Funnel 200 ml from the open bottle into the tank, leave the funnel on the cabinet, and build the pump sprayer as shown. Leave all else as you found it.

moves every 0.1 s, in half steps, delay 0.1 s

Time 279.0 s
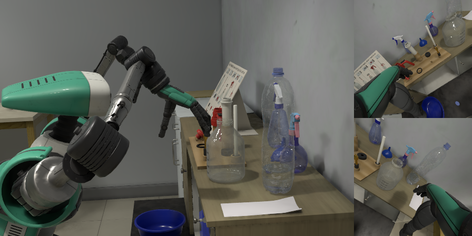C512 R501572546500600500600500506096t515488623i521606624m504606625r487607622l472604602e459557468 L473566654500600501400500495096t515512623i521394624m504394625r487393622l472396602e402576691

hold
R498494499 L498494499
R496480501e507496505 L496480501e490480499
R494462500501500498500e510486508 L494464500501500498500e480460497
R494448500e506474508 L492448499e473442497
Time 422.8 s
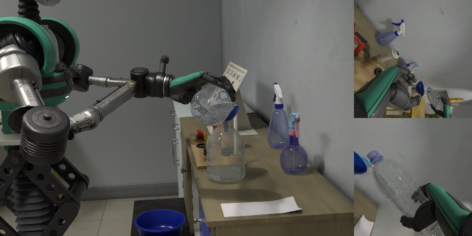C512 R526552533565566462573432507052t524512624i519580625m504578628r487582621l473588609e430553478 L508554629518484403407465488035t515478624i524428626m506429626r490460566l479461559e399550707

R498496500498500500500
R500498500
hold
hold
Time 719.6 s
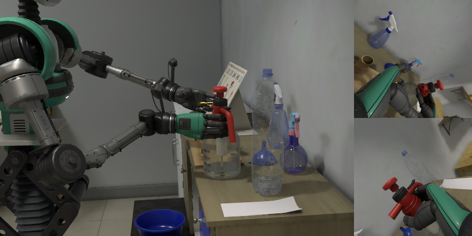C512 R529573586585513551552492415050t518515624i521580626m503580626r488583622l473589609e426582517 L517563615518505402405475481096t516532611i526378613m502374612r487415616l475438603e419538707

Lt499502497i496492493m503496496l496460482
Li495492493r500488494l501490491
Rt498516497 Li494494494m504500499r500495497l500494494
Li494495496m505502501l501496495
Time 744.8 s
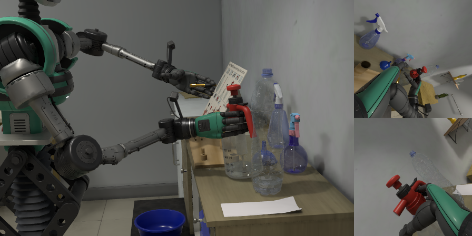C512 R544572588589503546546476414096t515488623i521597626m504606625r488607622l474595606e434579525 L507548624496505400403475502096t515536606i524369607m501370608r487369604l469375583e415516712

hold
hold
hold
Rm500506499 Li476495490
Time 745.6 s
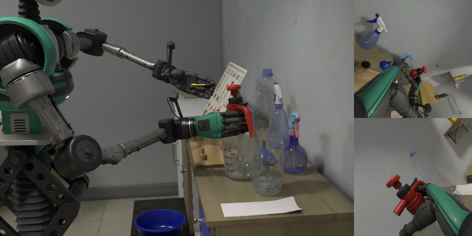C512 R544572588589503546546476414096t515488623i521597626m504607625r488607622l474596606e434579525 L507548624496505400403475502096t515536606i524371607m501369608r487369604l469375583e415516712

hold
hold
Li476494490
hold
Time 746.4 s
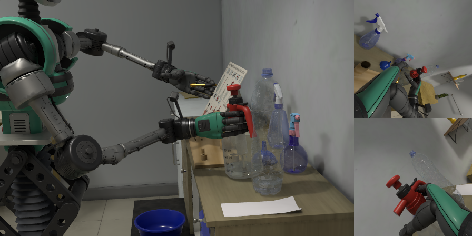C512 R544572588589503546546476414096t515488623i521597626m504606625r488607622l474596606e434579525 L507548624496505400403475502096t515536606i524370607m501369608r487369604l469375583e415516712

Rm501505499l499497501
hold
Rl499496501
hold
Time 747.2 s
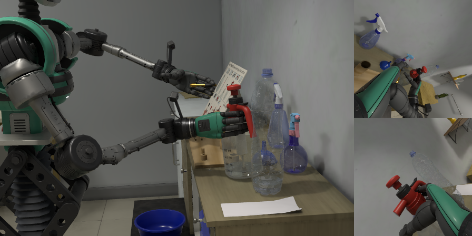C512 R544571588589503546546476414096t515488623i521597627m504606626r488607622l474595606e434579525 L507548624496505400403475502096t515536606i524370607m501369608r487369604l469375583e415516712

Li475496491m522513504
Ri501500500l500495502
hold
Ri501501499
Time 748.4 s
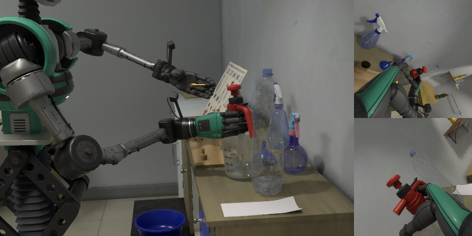C512 R544572588589503546546476414096t515488623i521597626m504607625r488607622l475594606e434579525 L507548624496505400403475502096t515536606i524371607m501370608r487369604l469375583e415516712

hold
hold
Li476495490
Ri501500500 Lm522512504
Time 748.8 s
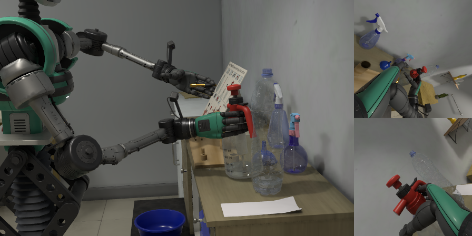C512 R544572588589503546546476414096t515488623i521597626m504607625r488607622l475594606e434579525 L507548624496505400403475502096t515536606i524370607m501369608r487369604l469375583e415516712

hold
Rm502504499
hold
hold
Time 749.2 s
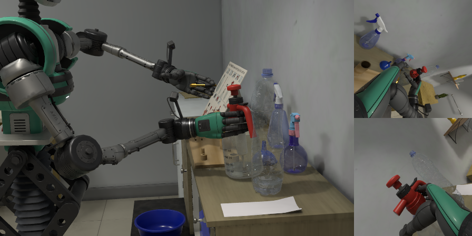C512 R544572588589503546546476414096t515488623i521597626m504606625r488607622l475594606e434579525 L507548624496505400403475502096t515536606i524371607m501370608r487369604l469375583e415516712

Rl499495502
hold
hold
hold
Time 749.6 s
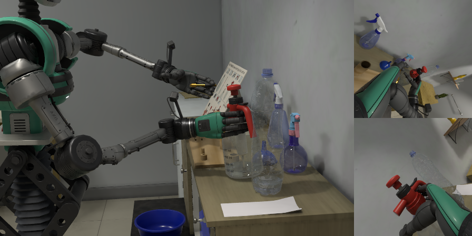C512 R544572588589503546546476414096t515488623i521596626m504606625r488607622l475594606e434579525 L507548624496505400403475502096t515536606i524371607m501370608r487369604l469375583e415516712

Li475494490
hold
hold
Rl499496501
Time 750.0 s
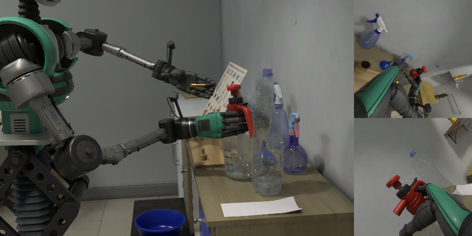C512 R544572588589503546546476414096t515488623i521596626m504606625r488607622l475594606e434579525 L507548624496505400403475502096t515536606i524369607m501370608r487369604l469375583e415516712

Rm501504499
hold
Ri502500500
Li476496490
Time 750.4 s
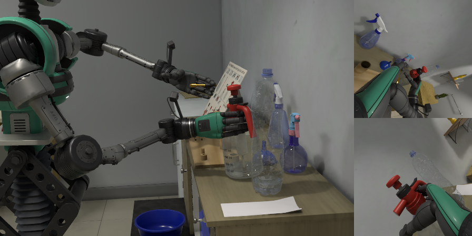C512 R544572588589503546546476414096t515488623i521596626m504606625r488607622l475594606e434579525 L507548624496505400403475502096t515536606i524369607m501370608r487369604l469375583e415516712

Rl499496502
hold
hold
hold
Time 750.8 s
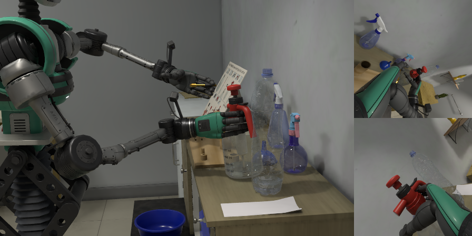C512 R544572588589503546546476414096t515488623i521596626m504606625r488607622l475595606e434579525 L507548624496505400403475502096t515536606i524371607m501370608r487369604l469375583e415516712

hold
hold
Ri501501500l499496501
hold
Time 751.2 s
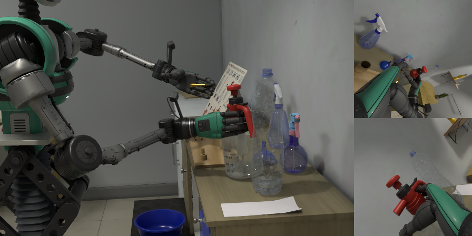C512 R544572588589503546546476414096t515488623i521596626m504606625r488607622l475594606e434579525 L507548624496505400403475502096t515536606i524371607m501370608r487369604l469375583e415516712

hold
Rl499497501
Rm502505499
hold
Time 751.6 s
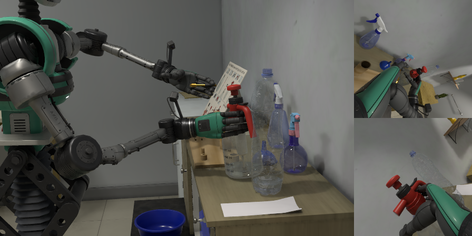C512 R544572588589503546546476414096t515488623i521596626m504606625r488607622l475594606e434579525 L507548624496505400403475502096t515536606i524371607m501370608r487369604l469375583e415516712

hold
Ri501501500l499496501
Li475494490
Rm501504499l499496502
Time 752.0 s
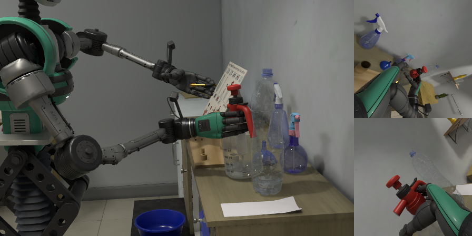C512 R544572588589503546546476414096t515488623i521597626m504607625r488607622l475594606e434579525 L507548624496505400403475502096t515536606i524371607m501370608r487369604l469375583e415516712

hold
Ri501501500 Lm522512504
Rm501504499
hold
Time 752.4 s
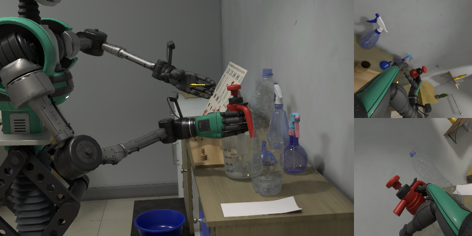C512 R544571588589503546546476414096t515488623i521597626m504606626r488607622l475594606e434579525 L507548624496505400403475502096t515536606i524369607m501370608r487369604l469375583e415516712

Ri501501499m501504499
Ri501502499
Rl499496501
Rl499497501 Li476496491
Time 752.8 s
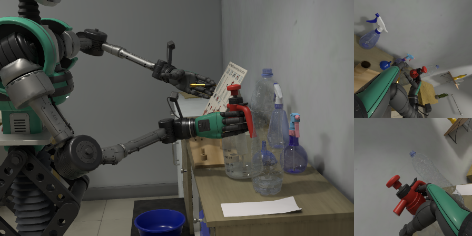C512 R544572588589504546546476414096t515488623i520596626m504607626r488607622l475594606e434579525 L507548624496505400403475502096t515536606i524369607m501370608r487369604l469375583e415516712

hold
Ri502502500
Rm501502498l499497501
Ri502501500 Li476496491
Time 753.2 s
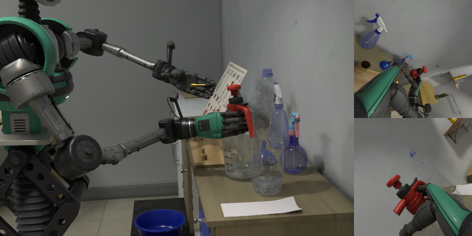C512 R544572588589503546546476414096t515488623i520598626m504607626r488607622l475595606e434579525 L507548624496505400403475502096t515536606i524370607m501370608r487369604l469375583e415516712

hold
hold
Rm501504499 Li476496490
hold
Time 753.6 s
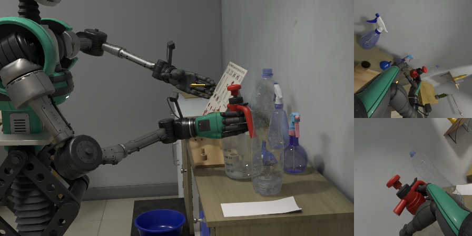C512 R544572588589503546546476414096t515488623i520597626m504605625r488607622l475594606e434579525 L507548624496505400403475502096t515536606i524370607m501370608r487369604l469375583e415516712

hold
Rm501504500
Li476494490
Rm501504500
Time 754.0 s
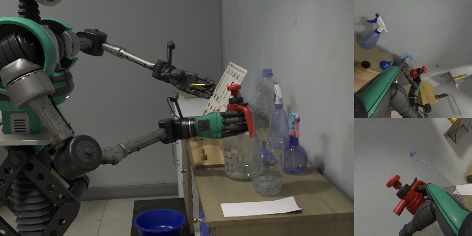C512 R544572588589503546546476414096t515488623i520597626m504606625r488607622l475594606e434579525 L507548624496505400403475502096t515536606i524372607m501370608r487369604l469375583e415516712

Ri503501500
hold
Rm501503499 Lm522511504
Li475494490
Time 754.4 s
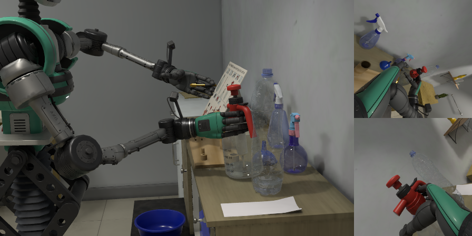C512 R544572588589503546546476414096t515488623i521597626m504607626r488607622l475594606e434579525 L507548624496505400403475502096t515536606i524371607m501370608r487369604l469375583e415516712

hold
Rm500503499
Li475495491
Ri502501500
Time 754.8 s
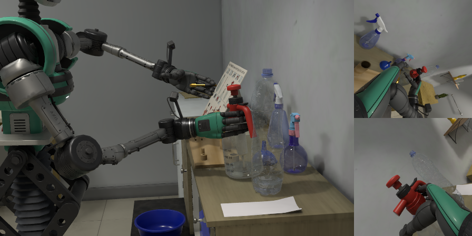C512 R544572588589503546546476414096t515488623i521597626m505607626r488607622l475594606e434579525 L507548624496505400403475502096t515536606i524369607m501370608r487369604l469375583e415516712

Li475496491
Ri502502499
hold
Li476497491
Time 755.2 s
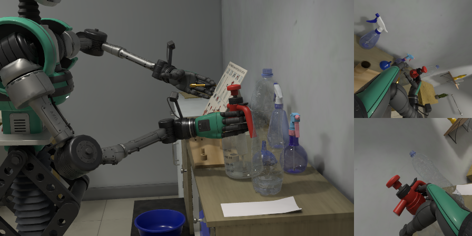C512 R544572588589503546546476414096t515488623i521597626m504607626r488607622l475594606e434579525 L507548624496505400403475502096t515536606i524370607m501370608r487369604l469375583e415516712

hold
Rm500502499
Ri501502500
hold
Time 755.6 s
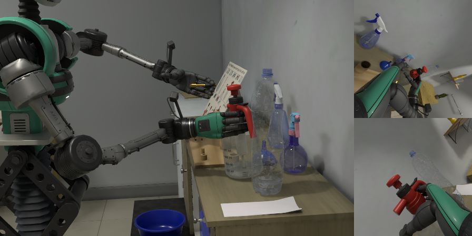C512 R544572588589503546546476414096t515488623i521597626m504607625r488607622l475594606e434579525 L507548624496505400403475502096t515536606i524371607m501370608r487369604l469375583e415516712

Ri501501500m500502499
Ri502500500 Li476495490
Rl499496501 Lm522511505
hold
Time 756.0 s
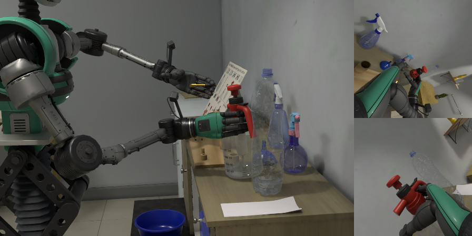C512 R544572588589503546546476414096t515488623i520597626m504606625r488607622l475594606e434579525 L507548624496505400403475502096t515536606i524371607m501370608r487369604l469375583e415516712

hold
hold
hold
Rl499496502 Lm522513505
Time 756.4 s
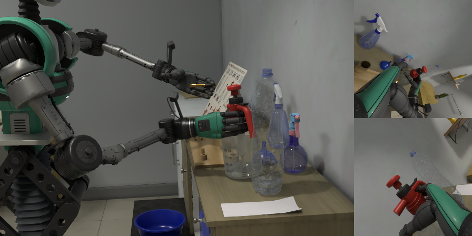C512 R544572588589503546546476414096t515488623i520597626m504606625r488607622l475594606e434579525 L507548624496505400403475502096t515536606i524371607m501369608r487369604l469375583e415516712

Ri503500500
hold
Li476494490
Rm500504499 Lm522513504
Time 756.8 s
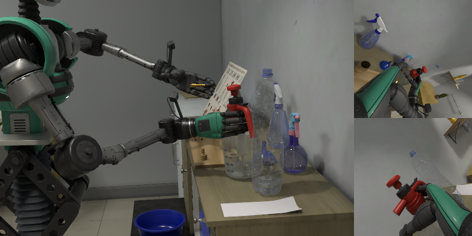C512 R544572588589503546546476414096t515488623i521596626m504605625r488607622l475594606e434579525 L507548624496505400403475502096t515536606i524371607m501369608r487369604l469375583e415516712

hold
Rl499497501
Rm501505499
hold
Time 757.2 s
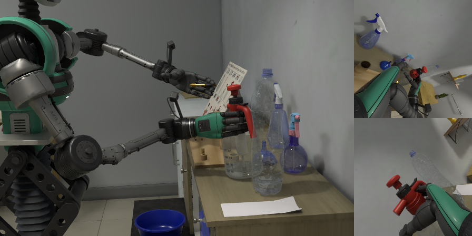C512 R544572588589503546546476414096t515488623i521596626m504605625r488607622l475594606e434579525 L507548624496505400403475502096t515536606i524370607m501370608r487369604l469375583e415516712

hold
Rl499497501
hold
Ri502500500
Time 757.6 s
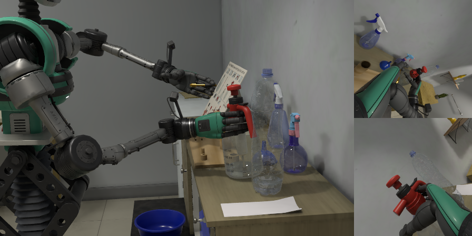C512 R544572588589503546546476414096t515488623i521596626m504606625r488607622l475594606e434579525 L507548624496505400403475502096t515536606i524370607m501370608r487369604l469375583e415516712

Rm500505499
Rl499497501 Li475496491
hold
hold
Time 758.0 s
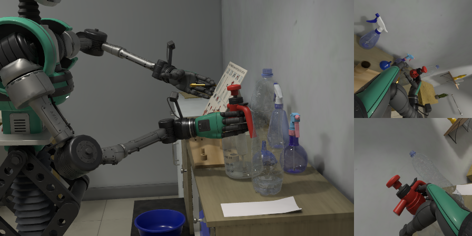C512 R544572588589503546546476414096t515488623i521595626m504607625r488607622l475594606e434579525 L507548624496505400403475502096t515536606i524370607m501370608r487369604l469375583e415516712

Rm500504499
hold
Rm500503499
Lm522511505
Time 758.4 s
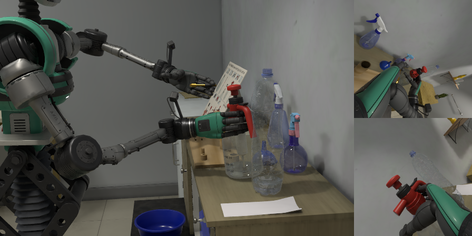C512 R544572588589503546546476414096t515488623i521595626m504607625r488607622l475594606e434579525 L507548624496505400403475502096t515536606i524370607m501370608r487369604l469375583e415516712

Ri502500500
hold
hold
Ri502500500
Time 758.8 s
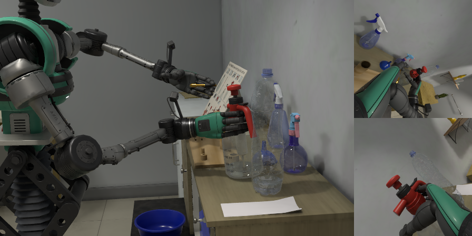C512 R544572588589503546546476414096t515488623i521595626m504607625r488607622l475594606e434579525 L507548624496505400403475502096t515536606i524370607m501369608r487369604l469375583e415516712

Rm499503499
Lm522513504
Ri502500501l499496501
Ri502499501
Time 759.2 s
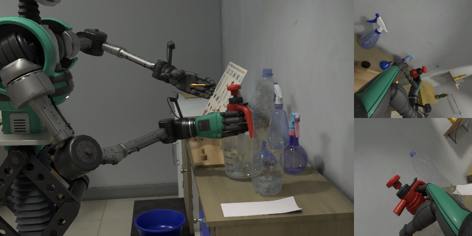C512 R544571588589503546546476414096t515488623i521595626m504606625r488607622l475594606e434579525 L507548624496505400403475502096t515536606i524370607m501369608r487369604l469375583e415516712

hold
R498498498502500500500i502498500
R498498498504502502500i502499500
R500500496508504502500i502500500
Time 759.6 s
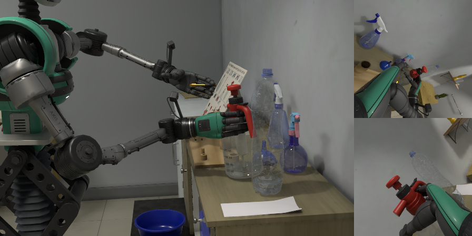C512 R544571588589503546546477414096t515488623i521595627m504605626r488607622l475593606e434579525 L507548624496505400403475502096t515536606i524370607m501370608r487369604l469375583e415516712

R500500496508504502500i502501500 Lm522511504
R500500496508504502500m500505499l499496502e502498502
R498498496510504502500i502501500
R498498496510504502500m500505498
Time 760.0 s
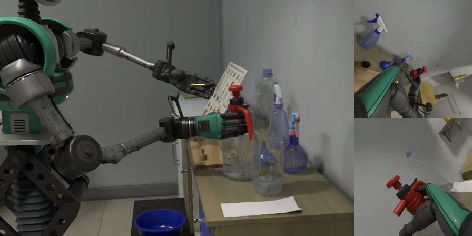C512 R544572587590502544543483412096t515488623i521596627m504606626r488607622l475594606e434579527 L507548624496505400403475502096t515536606i524370607m501370608r487369604l469375583e415516712

R500498496510504502500i502502499
R500500496510504502500l499496501
R500500496510504502500
R498500496508504502500
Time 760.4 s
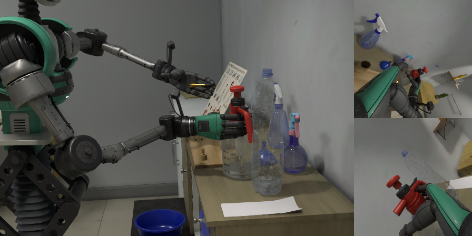C512 R544572586591501541541490409096t515488623i521596626m504607625r488607622l476595606e434580528 L507548624496505400403475502096t515536606i524370607m501370608r487369604l469375583e415516712

R498500496510504502500i501502500m499504499
R500502496
R500502498506502500500i500501500 Lm523510504
Rm499503500l497494502
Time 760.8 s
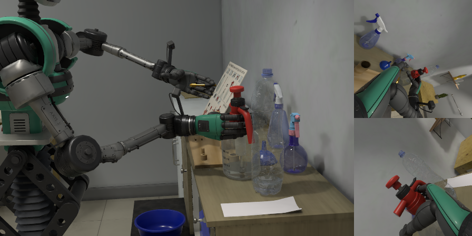C512 R544571585592500540540494408096t515488623i522597626m504607625r488607622l477595605e433580529 L507548624496505400403475502096t515536606i524370607m501370608r487369604l469375583e415516712

hold
hold
Ri499500500m499502499 Li476496490
hold
